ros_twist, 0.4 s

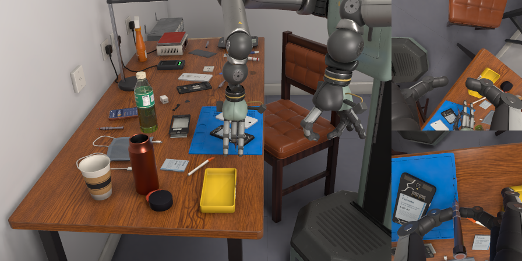R 540 -55 61, 3 -2 -100, 53 85 0, 5, tips 0 -13 129, 23 81 144, 0 10 131, -23 81 144. L 473 288 217, 18 1 -98, 98 -2 18, 26, tips 0 23 129, 23 -102 129, 0 -21 131, -23 -102 129. Base. Camera 1066 996 770, -30 -81 -49, -92 39 -8

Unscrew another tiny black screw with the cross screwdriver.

right_twist: {linear: {x: 0.003, y: 0.000, z: -0.005}, angular: {x: 0.00, y: 0.00, z: 0.00}}
right_gripper: {position: 0.000}
right_thumb: {thumb_x: 0.000, thumb_y: 0.000, thumb_z: 0.000}
right_index: {index_x: 0.000, index_y: 0.000, index_z: 0.000}
right_middle: {middle_x: 0.000, middle_y: 0.000, middle_z: 0.000}
right_ring: {ring_x: 0.000, ring_y: 0.000, ring_z: 0.000}
left_twist: {linear: {x: 0.000, y: 0.000, z: 0.000}, angular: {x: 0.00, y: 0.00, z: 0.00}}
left_gripper: {position: 0.027}
left_thumb: {thumb_x: 0.000, thumb_y: 0.000, thumb_z: 0.000}
left_index: {index_x: 0.000, index_y: 0.000, index_z: 0.000}
left_middle: {middle_x: 0.000, middle_y: 0.000, middle_z: 0.000}
left_ring: {ring_x: 0.000, ring_y: 0.000, ring_z: 0.000}
cmd_vel: {linear: {x: 0.000, y: 0.000}, angular: {z: 0.000}}
